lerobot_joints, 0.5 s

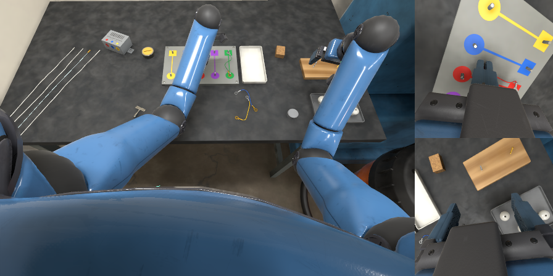R joints 8 30 112 0 -111 0, 629 -291 146, 51 -7 -86, -14 -99 0, 94. L joints -11 39 76 -17 -114 120, 642 164 31, 6 27 -96, 89 42 17, 3. Torso joints 520. Camera 89 10 642, 39 7 -92, 17 -98 0
{"right_j1.pos": 7.8, "right_j2.pos": 30.4, "right_j3.pos": 111.6, "right_j4.pos": 0.1, "right_j5.pos": -111.2, "right_j6.pos": 0.1, "right_grip.pos": 100, "left_j1.pos": -11.5, "left_j2.pos": 38.8, "left_j3.pos": 76.4, "left_j4.pos": -17.5, "left_j5.pos": -113.7, "left_j6.pos": 120.3, "left_grip.pos": 3, "t1.pos": 520.0}

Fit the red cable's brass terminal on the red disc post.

{"right_j1.pos": 7.8, "right_j2.pos": 30.4, "right_j3.pos": 111.6, "right_j4.pos": 0.0, "right_j5.pos": -111.2, "right_j6.pos": 0.1, "right_grip.pos": 100, "left_j1.pos": -12.4, "left_j2.pos": 38.2, "left_j3.pos": 77.0, "left_j4.pos": -19.8, "left_j5.pos": -113.4, "left_j6.pos": 95.0, "left_grip.pos": 0, "t1.pos": 520.0}
